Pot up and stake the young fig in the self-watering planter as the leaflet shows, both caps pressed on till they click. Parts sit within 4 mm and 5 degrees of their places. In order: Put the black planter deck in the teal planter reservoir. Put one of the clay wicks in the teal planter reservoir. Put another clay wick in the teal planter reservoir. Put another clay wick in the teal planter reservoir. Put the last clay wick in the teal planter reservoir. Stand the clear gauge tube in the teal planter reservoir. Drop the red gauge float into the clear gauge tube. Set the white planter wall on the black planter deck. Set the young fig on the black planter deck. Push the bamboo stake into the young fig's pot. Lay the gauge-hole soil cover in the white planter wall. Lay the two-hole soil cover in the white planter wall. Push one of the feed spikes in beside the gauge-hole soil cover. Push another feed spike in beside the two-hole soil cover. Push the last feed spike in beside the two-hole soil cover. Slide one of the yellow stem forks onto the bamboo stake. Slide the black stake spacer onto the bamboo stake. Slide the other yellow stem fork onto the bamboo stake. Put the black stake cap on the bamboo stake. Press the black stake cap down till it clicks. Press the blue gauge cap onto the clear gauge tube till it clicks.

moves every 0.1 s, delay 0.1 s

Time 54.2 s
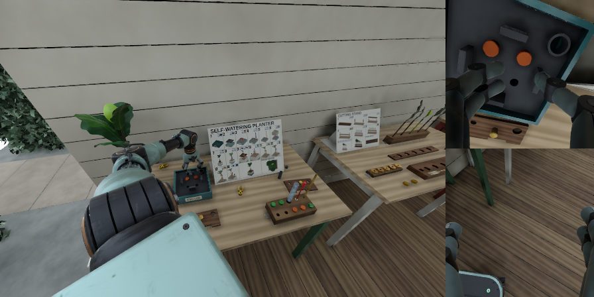C539 R588660217559562552572489431126t500425646i512574647m488574647e499602133 L458669411501600500588499548032t500525646i512476647m488476647e429587341 E554539

B532455540
B536450544
B538447547
B537449547
B535452544
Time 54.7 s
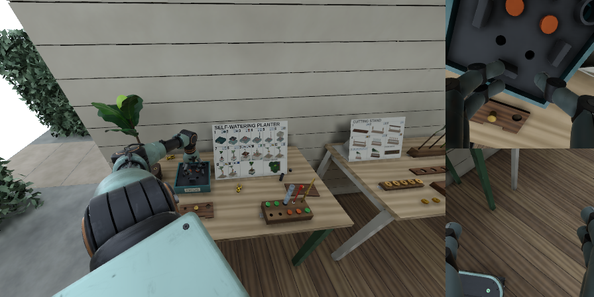C539 R587661218558563552572489431126t500425646i512574647m488574647e495602135 L457669411501600500588499548032t500525646i512476647m488476647e427587343 E553539

B530459538
B524466531
B517475523
B509487512
hold
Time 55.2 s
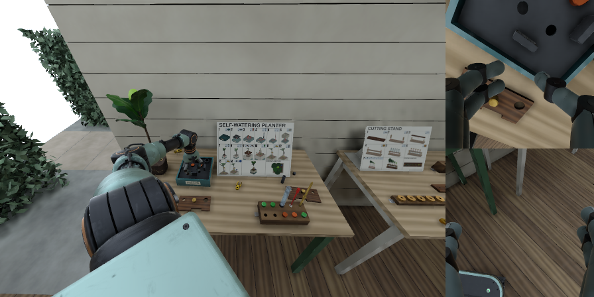C539 R587661218558563552572490432126t500425646i512574647m488574647e497602134 L456669411500600500588499548032t500525646i512476647m488476647e427587342 E553539

hold
hold
hold
hold
hold
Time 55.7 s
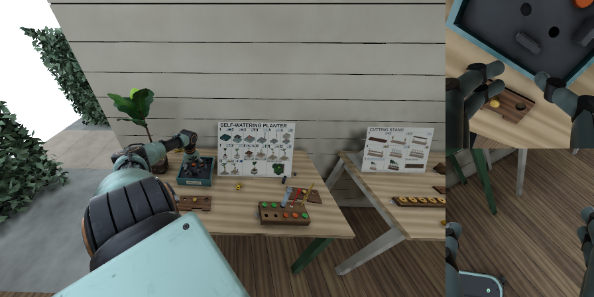C539 R587661218558563552572489431126t500425646i512574647m488574647e500602133 L457669411501600500588499548032t500525646i512476647m488476647e428587341 E553539

hold
hold
L499501499500504500500
L499501498500509500500
L499501497500513500500
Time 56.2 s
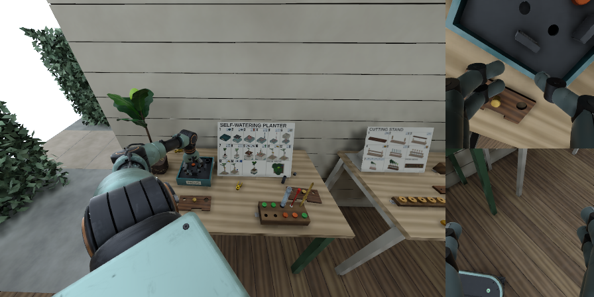C539 R587661218558563552572489431126t500425646i512574647m488574647e500602133 L457669411501600500590499544032t500525646i512476647m488476647e428587341 E553539

L498502497500515500500
L498503496500517500500
L498504495500518500500
L499504495500519500500
L499503495499519500500
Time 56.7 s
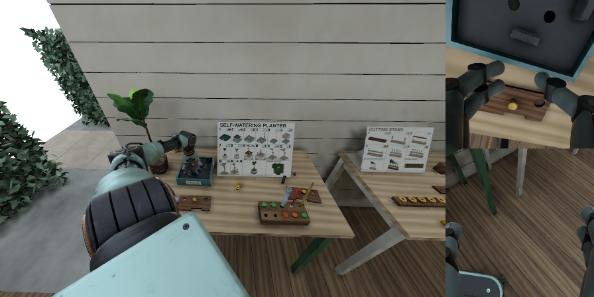C539 R587661218558563552572489431126t500425646i512574647m488574647e500602133 L456670409501600500599499516032t500525646i512476647m488476647e426586340 E553539

L500503494499520500500
L500504494500520500500
L501504493500520500500
L502503492499520500500
L504503492499519499500
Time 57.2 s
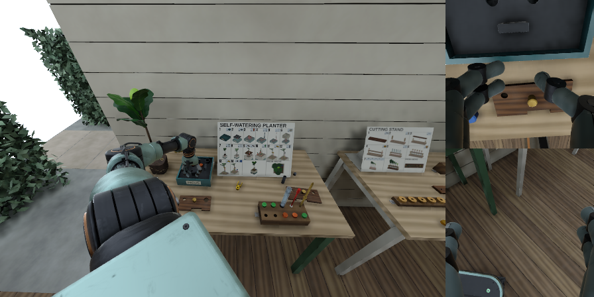C539 R587661218558563552572490431126t500425646i512574647m488574647e500602133 L456672406500600499598499480032t500525646i512476647m488476647e425585340 E553539

L505503491499519499500
L506503490500519500500
L507503489500519500500
L509503489499519499500
L511503488499520499500
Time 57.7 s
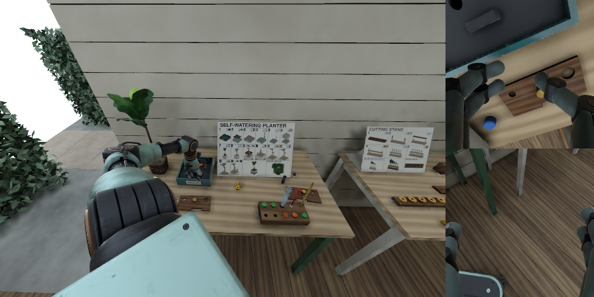C539 R587661218558563552572490431126t500425646i512574647m488574647e500602133 L459673401501600498585498448032t500525646i512476647m488476647e423583339 E553539

L513503487499520499500
L514502487500519499500
L516502485499520499500
L517502484499519499500
L520502484499519499500
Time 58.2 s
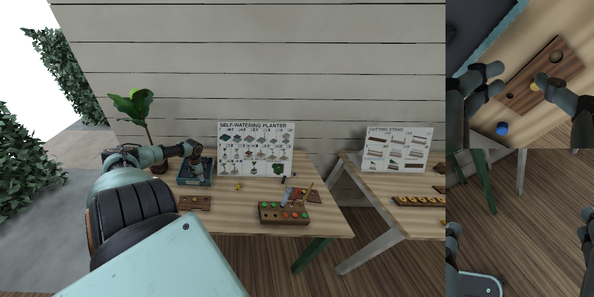C539 R587661218558563552572490431126t500425646i512574647m488574647e500602133 L466674395501600496561496421032t500525646i512476647m488476647e422584338 E553539

L521502483500520499500
L523501482500520499500
L524501481500519499500
L527501481499519499500
L529500481499520499500
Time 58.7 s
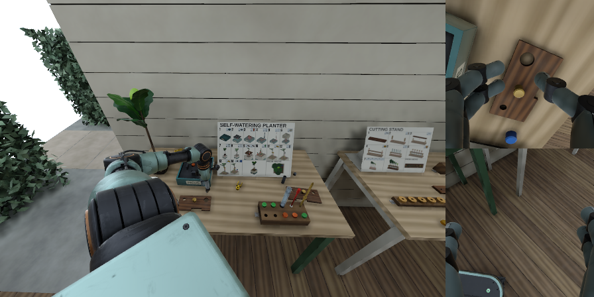C539 R587661218558563552572490431126t500425646i512574647m488574647e500602134 L478674386501600496530495405032t500525646i512476647m488476647e423589336 E553539

L531500480500520499500
L532500479500519499500
L534500478500519498500
L535500479500519498500
L537500479500520499500
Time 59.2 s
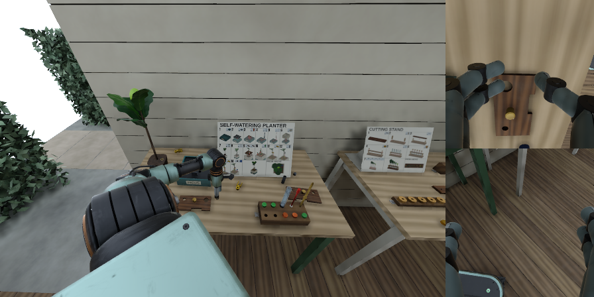C539 R587661218558563552572490431126t500425646i512574647m488574647e499602134 L494674375502600495495495400032t500525646i512476647m488476647e430602331 E553539

L539499479500520499500
L540498479500520499500
L540499478500520499500
L540499479500519499500
L542499479501519499500
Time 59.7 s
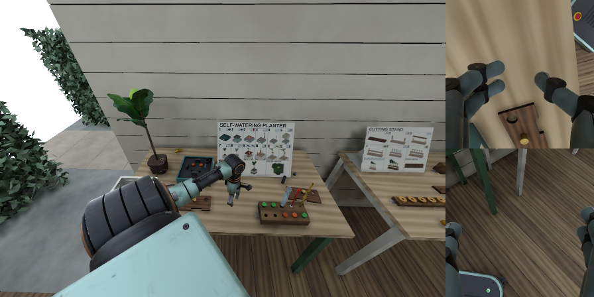C539 R587661218558563552572490431126t500425646i512574647m488574647e499602134 L515673364502600494459495409032t500525646i512476647m488476647e447618323 E553539

L542498481501519499500
L543498481501520499500
L543498482501520499500
L543498483501520499500
L542499485501520499500
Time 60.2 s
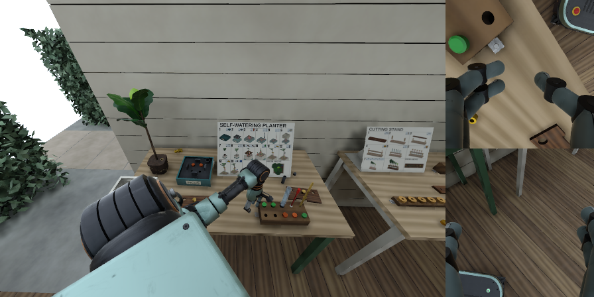C539 R587661218558563552572490431126t500425646i512574647m488574647e499602134 L537671355502600495430498429032t500525646i512476647m488476647e471628312 E553539

L542499486501519500500
L541499488501520500500
L539498491501520499500
L537499493502520499500
L535500495502519499500
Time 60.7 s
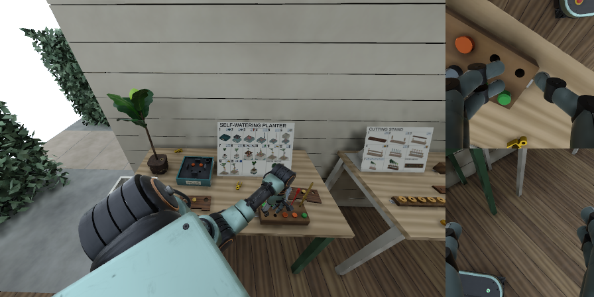C539 R587661218558563552572490431126t500425646i512574647m488574647e499602134 L558670349501600496409499458032t500525646i512476647m488476647e493626305 E553539

L533501498502519499500
L529501502502519500500
L523503506502518500500
L517504508501515500500
L511507509501512500500
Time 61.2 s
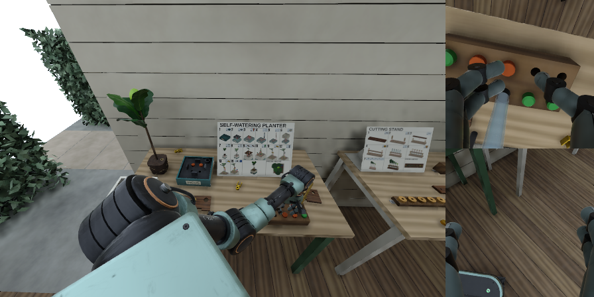C539 R587661218558563552572490431126t500425646i512574647m488574647e499602134 L573671350500600499400500490032t500525646i512476647m488476647e508619304 E553539

L507509510501511500500
L503514507
L501516503501502499500
L499513500
hold
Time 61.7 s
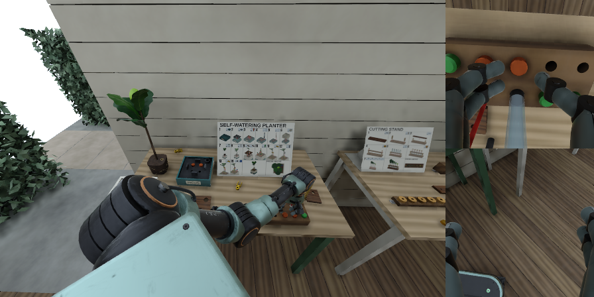C539 R587661218558563552572490431126t500425646i512574647m488574647e499602133 L576677353500600500400500502032t500525646i512476647m488476647e511616307 E553539

hold
hold
L499508500
L499516500
L499518500
L499514501
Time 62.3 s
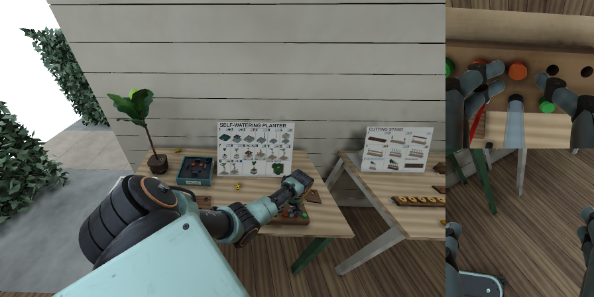C539 R587661218558563552572490431126t500425646i512574647m488574647e499602134 L576681353500600500400500502032t500525646i512476647m488476647e511616308 E553539

L499508500
hold
hold
Lt500496500i500504500m500504500
L500502500t500495500i500505500m500505500
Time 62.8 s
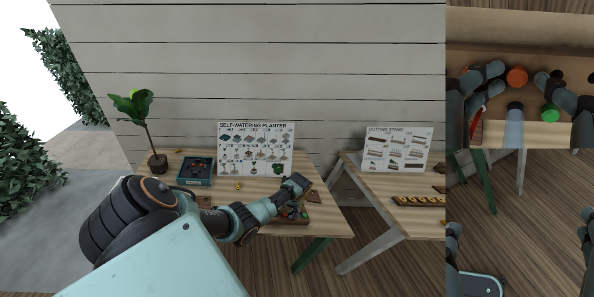C539 R587661218558563552572490431126t500425646i512574647m488574647e499602134 L576684353500600500400500502032t500525645i512476646m488476646e511616308 E553539

Lt500495500
Lt500495500i500505500m500505500
Lt500495500i500505500m500505500
Lt500495500i500505500m500505500
Lt500495500i500505500m500505500
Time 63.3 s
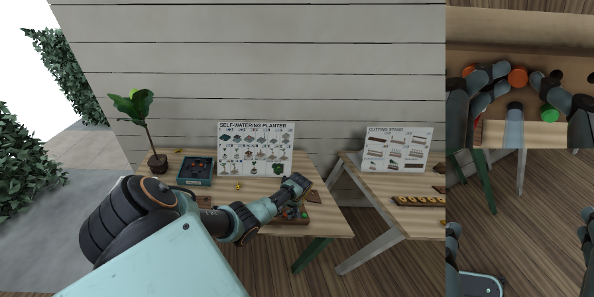C539 R587661218558563552572490431126t500425646i512574647m488574647e499602134 L576684353500600500400500502019t500519646i512483647m488483647e512615308 E553539

Lt500498500i500501500m500501500
Lt500495498i500503499m500503499
Lt500492497i500505498m500505498
Lt500491496i500506497m500506497
Lt500490496i500507497m500507497
Lt500491497i500507498m500507498
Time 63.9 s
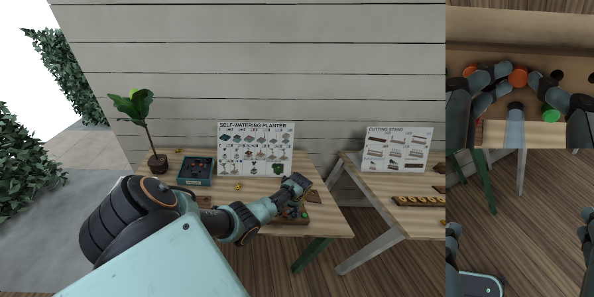C539 R587661218558563552572490431126t500425646i512574647m488574647e499602134 L576684353500600500400500502015t500516645i512484646m488485646e512615308 E553539

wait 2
L500496500
L500490500
L500486500
L499486499
L499484500
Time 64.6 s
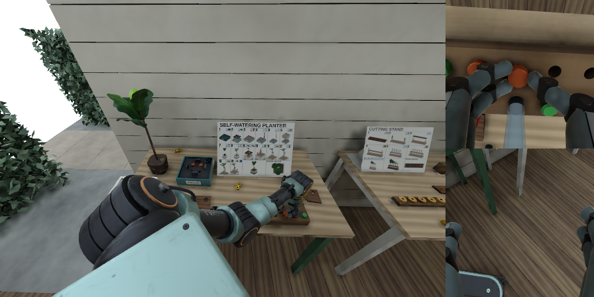C539 R587661218558563552572490431126t500425646i512574647m488574647e499602133 L576681353500600500400500502015t500517645i512484647m488485647e511616308 E553539

L499483500
L497481500500499500500
L493482499500498500500
L485487499500497500500
L476494498
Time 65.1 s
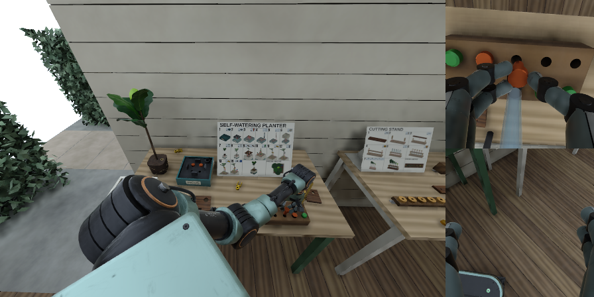C539 R587661218558563552572490431126t500425646i512574647m488574647e499602133 L575671353500600500400500501015t500517645i512484647m488485647e510617307 E553539

L466498500
L459501503
L453501508500501501500
L450499513
L449494519500499500500
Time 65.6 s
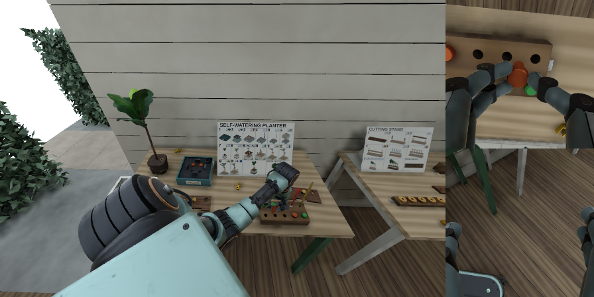C539 R587661218558563552572490431126t500425646i512574647m488574647e499602134 L557669354500600500400500500015t500516645i512484647m488485647e495625306 E553539

L451491522499497500500
L453488525499495500500
L455485529500494500500
L459482532500492500500
L460480533500491501500
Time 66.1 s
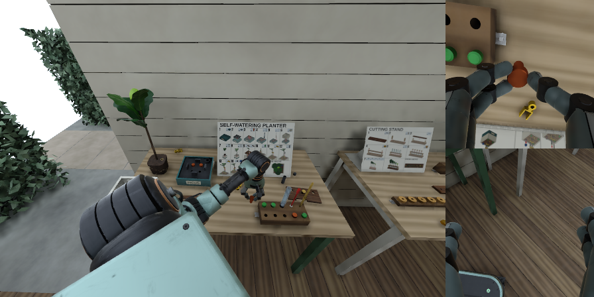C539 R587661218558563552572490432126t500425646i512574647m488574647e499602133 L532664366500600500400500494015t500516645i512484647m488485647e470624319 E553539

L462479534500489500500
L462479535500488500500
L463480534500487500500
L463479535500486500500
L463480535500485500500
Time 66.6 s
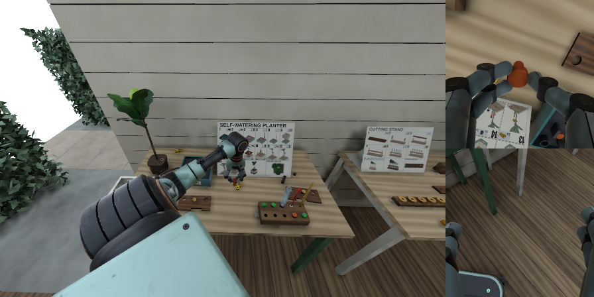C539 R587661218558563552572490432126t500425646i512574647m488574647e500602133 L512653384500600500403500474015t500516645i512484647m488485647e451609335 E553539

L462481534500485500500
L460482535500484500500
L460484534500484500500
L459486533500483500500
L457488532501483500500
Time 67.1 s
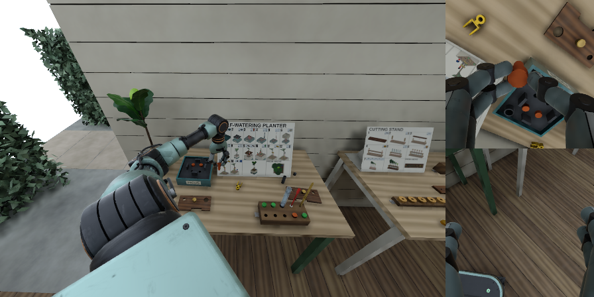C539 R587661218558563552572490432126t500425646i512574647m488574647e500602133 L492643402500600500414500448015t500516645i512484647m488485647e438591344 E553539

L457491530501484501500
L454493530501484501500
L455496527500485500500
L456499524500487500500
L460501521501489500500
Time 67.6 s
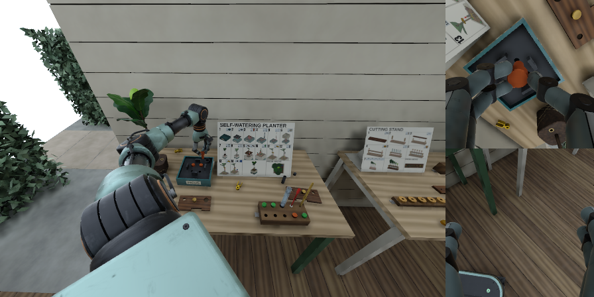C539 R587661218558563552572490431126t500425646i512574647m488574647e500602133 L469638418500600500433500426015t500516645i512484647m488485647e433580347 E553539

L464502518501492501500
L471502513500495501500
L479503509500497501500
L488503505
L496501502
